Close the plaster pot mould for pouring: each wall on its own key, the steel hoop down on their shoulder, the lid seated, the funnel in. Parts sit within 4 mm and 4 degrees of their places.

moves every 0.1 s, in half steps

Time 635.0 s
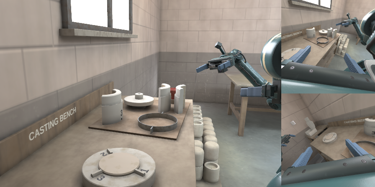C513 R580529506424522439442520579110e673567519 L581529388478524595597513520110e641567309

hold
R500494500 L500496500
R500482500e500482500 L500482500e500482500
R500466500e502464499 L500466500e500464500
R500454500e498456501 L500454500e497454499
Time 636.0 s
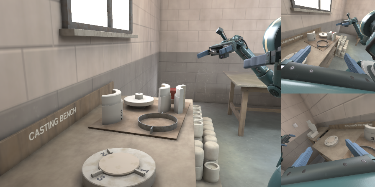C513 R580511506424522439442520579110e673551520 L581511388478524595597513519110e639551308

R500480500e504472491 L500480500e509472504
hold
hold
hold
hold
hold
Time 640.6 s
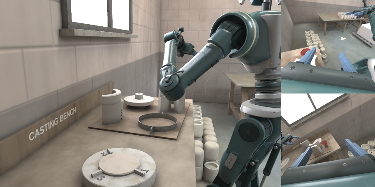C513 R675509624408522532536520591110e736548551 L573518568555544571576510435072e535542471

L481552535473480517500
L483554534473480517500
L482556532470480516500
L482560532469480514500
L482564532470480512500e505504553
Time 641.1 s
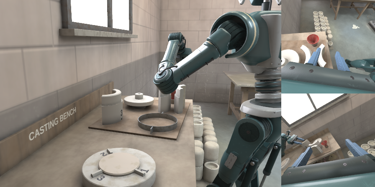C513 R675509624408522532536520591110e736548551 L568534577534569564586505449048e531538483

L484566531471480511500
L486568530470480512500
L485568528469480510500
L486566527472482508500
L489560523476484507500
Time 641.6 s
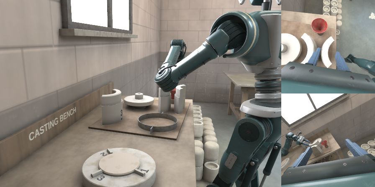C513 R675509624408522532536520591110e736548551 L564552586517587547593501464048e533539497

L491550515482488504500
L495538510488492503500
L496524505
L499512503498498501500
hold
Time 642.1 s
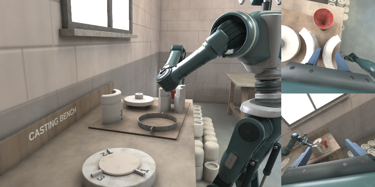C513 R675509624408522532536520591110e736548551 L562561588512592539596500471048e535540501

hold
L500500500
hold
L500504500
L506516501
L510532501
L507542500
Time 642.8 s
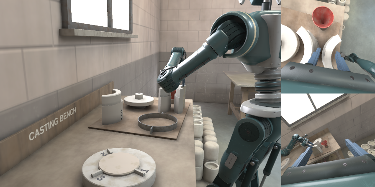C513 R675509624408522532536520591110e736548551 L563565589511592539596500471048e536542500

L503544501
L500536500
L500526500
L500512500
L500504500
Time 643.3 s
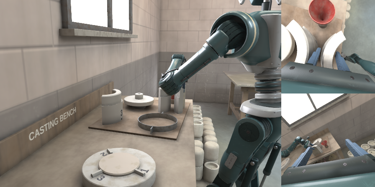C513 R675509624408522532536520591110e736548551 L564573589512592539596500471048e538544498

hold
L500500500502500499460
L500500500502500499460
L500500500500500500460
L500500500500500500467
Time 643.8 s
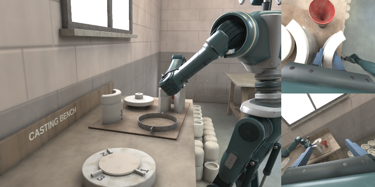C513 R675509624408522532536520591110e736548551 L564573589512591539596500471030e538544497

hold
hold
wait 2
L500484500
L500468500e499496510
L499452503
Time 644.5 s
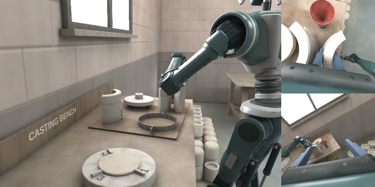C513 R675509624408522532536521591110e736548551 L564569589512591539596500471030e537544498

L503448501
L500458500
L500474500
hold
hold
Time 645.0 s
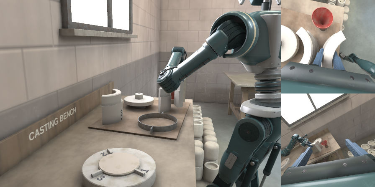C513 R675509624408522532536520591110e736548551 L564563589512591539596500471030e536542501

hold
L498470497500498500500
L494442494500494500500
L489414493502490499500
L485402491502486499500
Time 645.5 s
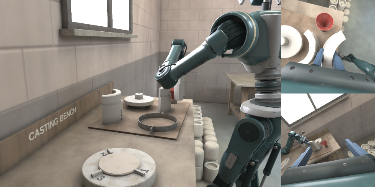C513 R675509624408522532536521591110e736548551 L562550587510591540597500476030e534538503

L478392488500482500500e467442523
L476394484501478502500e451416511
L465418477501470502500e449420486
L456450471502464499500e457434465
L449474466500462500500e465450454
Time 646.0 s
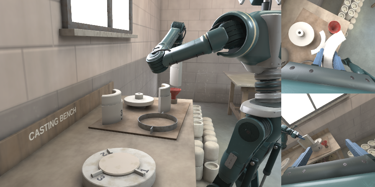C513 R675509624408522532536520591110e736548551 L553531582499591541600500503030e523520503

L446486462501462502500e477472455
L447492460500462500500e483480454
L445494456500462500500e483472445
L440494452500462500500e485474441
L439496446500460500500e489482441
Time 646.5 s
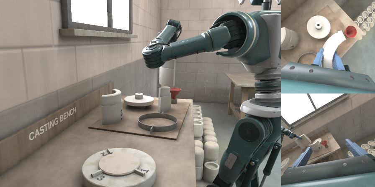C513 R675509624408522532536520591110e736548551 L537530570485591538592500538030e518513489

L439496443498462501500
L438496437498462501500
L437498431500462500500
L434502423500462500500
L434506416501462502500
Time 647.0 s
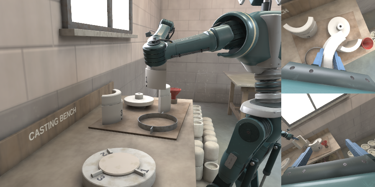C513 R675509624408522532536520591110e736548552 L520531551472591529573500569030e518509469

L437508412499462503500
L441506407498462501500
L443504403500464500500
L447506399500464500500
L452506396498466501500
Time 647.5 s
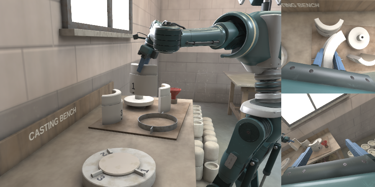C513 R675509624408522532536520591110e736548552 L504535525464592518545500589030e526495443

L458504394498466501500
L465504393498466501500
L469504392498466501500
L473504390498466501500
L479504389498466501500e566444459
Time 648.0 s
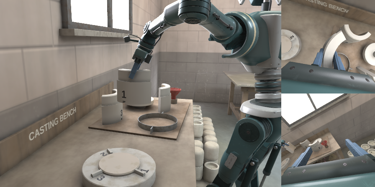C513 R675509624408522532536520591110e736548552 L495538496460592505515501599030e543473426

L485506387498466501500
L491506386500464500500
L495506385500464500500
L502506389498462501500
L506506391498462501500
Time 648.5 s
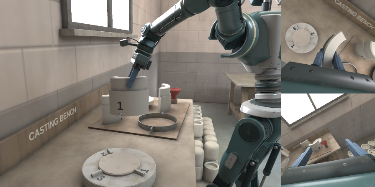C513 R675509624408522532536520591110e736548552 L493542465461592491481501598030e560462419

L510506398500462500500
L515508402500462500500
L519508409498462501500
L519508413498462501500
L522508421500462500500
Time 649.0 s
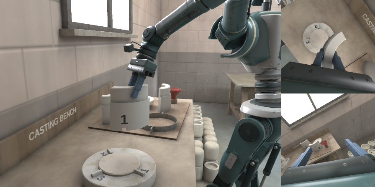C513 R675509624408522532536520591110e736548552 L497546440466592478447501585030e570457417

L522506425500462500500
L524506432500462500500
L523508434500462500500
L523508439500462500500
L524508443500462500500
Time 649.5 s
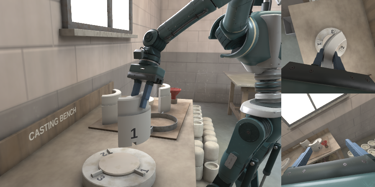C513 R675509624408522532536520591110e736548552 L503549422476592468421501561030e574456416

L524508448498462501500
L524512450498462501500
L520518457500466500500
L516524465500470500500
L511528477500480500500
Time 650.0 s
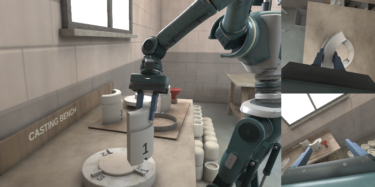C513 R675509624408522532536520591110e736548552 L509556410488592462405501533030e572457416

L507526489500488500500
L504516495
L503506498500498500500
hold
L501494502
hold
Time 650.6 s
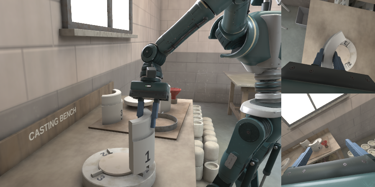C513 R675509624408522532536520591110e736548552 L509560408490592462404501529030e570459416

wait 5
L503494501
hold
hold
hold
L497502507501498502500
L494510509
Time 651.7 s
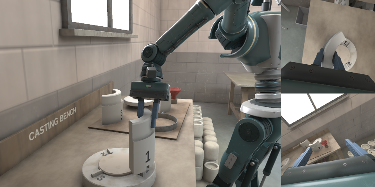C513 R675509624408522532536520591110e736548552 L509560409490592462404501528030e570459416

L493514511
L494512509
L497508507
L498506504
L499506503
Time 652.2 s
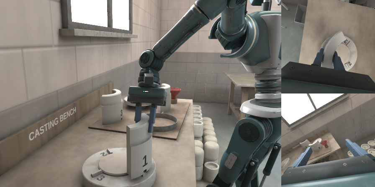C513 R675509624408522532536520591110e736548552 L507565410490592462404501528030e566462416

L499508503
L501508502
L501506502501500502500
hold
hold
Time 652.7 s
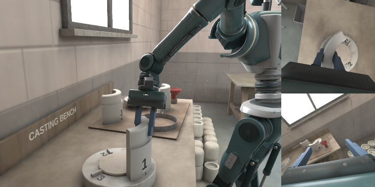C513 R675509624408522532536520591110e736548552 L507567411489592462404500528030e565463416

hold
L500504500500500500516
hold
hold
L500502500
L501496502
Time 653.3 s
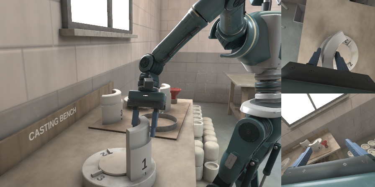C513 R675509624408522532536520591110e736548551 L507568411489592462404500528046e564463416

L501474502
L499450503500500500508
L496432517
L492428537
L484450569
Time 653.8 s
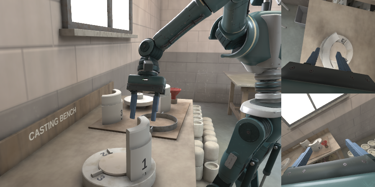C513 R675509624408522532536520591110e736548551 L506554414489592462404500528054e569457417

L475480593e463510509
L471496605e445524510
L472500607e440532513
L474500607
L473498606
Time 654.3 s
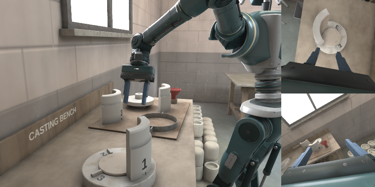C513 R675509624408522532536521591110e736548551 L499551441489592462404500528054e556463420

L473500606498498501500
L473500606
L473500606
L474502603
L475504605499500498500
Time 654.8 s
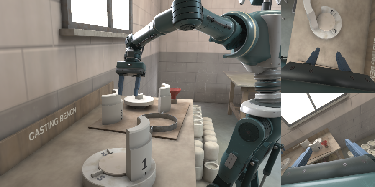C513 R675509624408522532536520591110e736548551 L492551470489591460404500527054e537480430

L475504605
L473508606
L474510603
L474512603e461574597
L475512605498500501500e468556604
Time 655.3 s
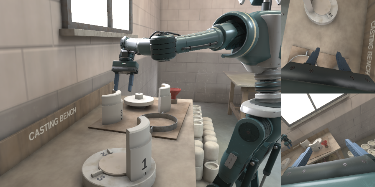C513 R675509624408522532536520591110e736548551 L484552498489591460404500527054e522504452

L475514605e473534606
L475518605e478510605
L472518604e482494605
L473516601e490496607
L476518587
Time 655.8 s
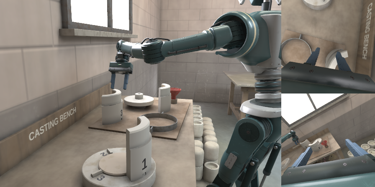C513 R675509624408522532536521591110e736548551 L477556527489590459404500527054e517508482

L481520573500502500500
L485520552
L490518534501500502500
L493514516
L497508507
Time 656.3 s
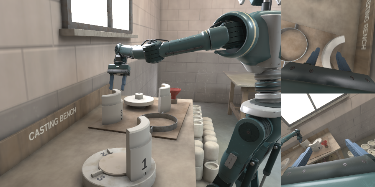C513 R675509624408522532536520591110e736548551 L473560540488590458404500527054e518509498

hold
hold
L500500500
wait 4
L497502499
hold
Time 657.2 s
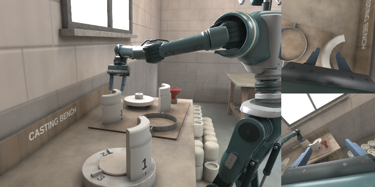C513 R675509624408522532536520591110e736548551 L473561540488590459404500527054e519509498

hold
hold
L501516506498500501500
L504536510499500503500
L501546506499500503500
L500546500
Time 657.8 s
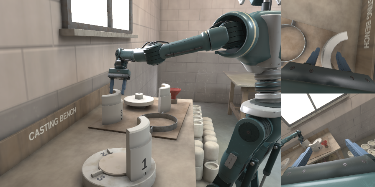C513 R675509624408522532536521591110e736548551 L473567541487590458404499527054e520512500

L500538500
L500528500
L500514500
hold
L500500500
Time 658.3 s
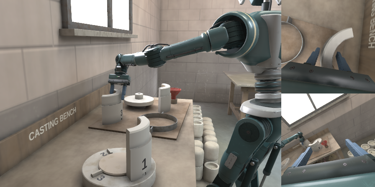C513 R675509624408522532536520591110e736548551 L473573541487590458404499527054e521514501

L500500500500500500460
L500500500500500500460
L500500500500500500460
L500500500500500500461
hold
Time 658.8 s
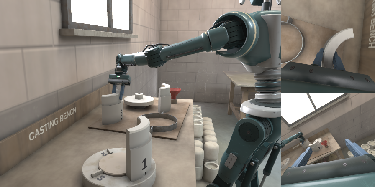C513 R675509624408522532536520591110e736548551 L474573541487590458404499527030e521514501

hold
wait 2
L498486501
L498470501
L497452502
L499446503
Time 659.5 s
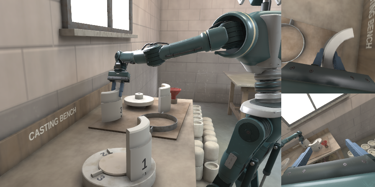C513 R675509624408522532536520591110e736548552 L473568541487590458404499527030e520513500

L502452503
L501468502
hold
L501490502
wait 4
L503490501
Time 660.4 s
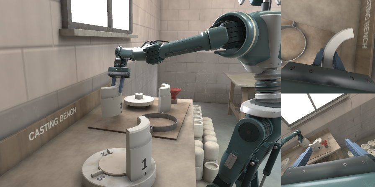C513 R675509624408522532536520591110e736548551 L473564541487590458404499527030e519510500

hold
L503492501
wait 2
L492486484499510503500
L482478464499520503500
L473472444499526503500
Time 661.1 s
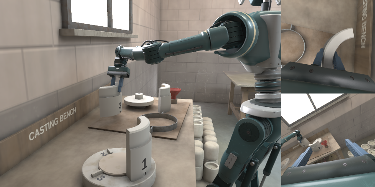C513 R675509624408522532536521591110e736548551 L471562537484590459406499534030e518510494

L468468433501530502500
L465464423501534502500
L464462419500536500500
L465464416498536501500
L466464413499536503500
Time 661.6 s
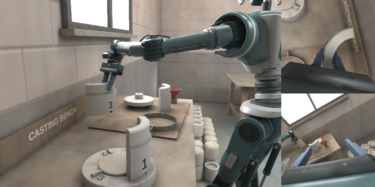C513 R675509624408522532536520591110e736548551 L462555517472590466422499563030e517504471

L468464409501536502500
L470462406501536502500
L475462405499536503500
L478462403499536503500
L483462403501536502500
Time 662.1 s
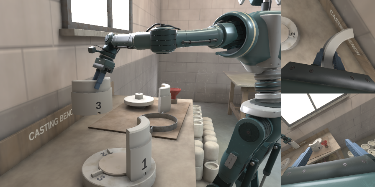C513 R675509624408522532536520591110e736548551 L454548491462590478449499586030e525495446

L486462401499536503500
L490462400498536501500
L494462398498536501500
L498464401499536503500
L503462402499536503500
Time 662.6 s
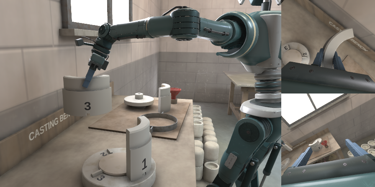C513 R675509624408522532536520591110e736548551 L451540464457590493482500598030e539484427

L509462403499536503500e554478455
L511462404499536503500e550490460
L517464405500536500500
L519464409500538500500
L523466411499538503500
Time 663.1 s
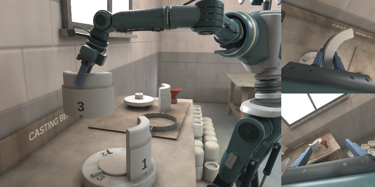C513 R675509624408522532536520591110e736548551 L454533438458590508518499598030e552481417

L525464414499536503500
L529466417498536501500
L529468421499538503500
L530476423499538503500
L529490426498536501500
